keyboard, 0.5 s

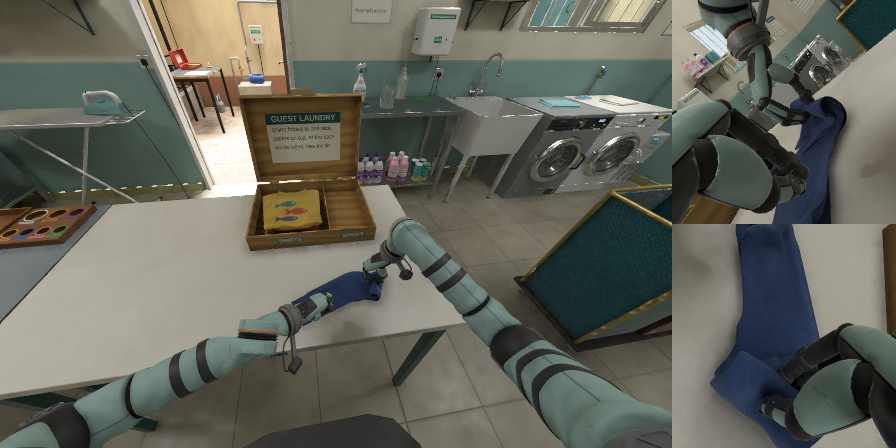R 130 566 369, 28 96 -10, -90 29 31, 2, tips 15 36 103, 18 51 106, 4 49 104. L -11 557 280, 36 87 34, -63 50 -59, 0, tips 11 -36 103, 19 -41 105, 4 -42 105. Base. Head -9 37. Camera 1410, 1 68 74, 100 -1 0

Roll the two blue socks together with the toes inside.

R> a22 r1 w8 k5 q3 l16 x2 index 0 -1 0
